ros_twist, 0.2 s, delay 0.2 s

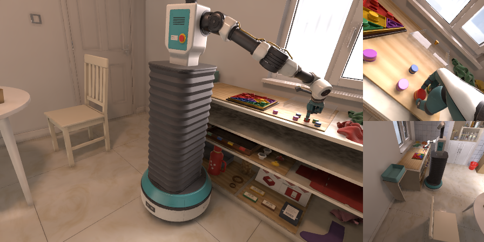R 350 -671 846, 2 0 -100, 100 3 2, 15, tips 15 25 124, 15 65 126, 7 44 70, -10 40 62, -21 39 56. Base. Camera -940 -750 1215, 72 57 -40, 65 -76 7

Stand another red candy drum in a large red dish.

twist: {linear: {x: 0.105, y: 0.201, z: 0.048}, angular: {x: 0.00, y: 0.00, z: 0.00}}
gripper: {position: 0.001}
thumb: {thumb_x: 0.000, thumb_y: 0.000, thumb_z: 0.000}
index: {index_x: 0.000, index_y: 0.000, index_z: 0.000}
middle: {middle_x: 0.000, middle_y: 0.001, middle_z: -0.012}
ring: {ring_x: 0.000, ring_y: 0.002, ring_z: -0.006}
little: {little_x: 0.000, little_y: 0.000, little_z: 0.000}
cmd_vel: {linear: {x: 0.000, y: 0.000}, angular: {z: 0.00}}
